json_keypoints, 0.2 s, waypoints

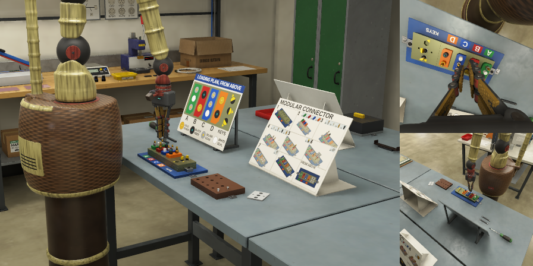R 319 -193 125, 0 1 -100, -13 99 1, 11. Base. Camera -1179 -1857 725, 69 67 -26, 70 -72 0
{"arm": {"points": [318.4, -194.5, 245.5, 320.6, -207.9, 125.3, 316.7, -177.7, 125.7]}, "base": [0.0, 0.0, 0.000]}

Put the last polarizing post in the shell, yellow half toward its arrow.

{"arm": {"points": [297.6, -247.6, 251.0, 297.1, -258.2, 131.0, 297.0, -237.7, 130.9]}}
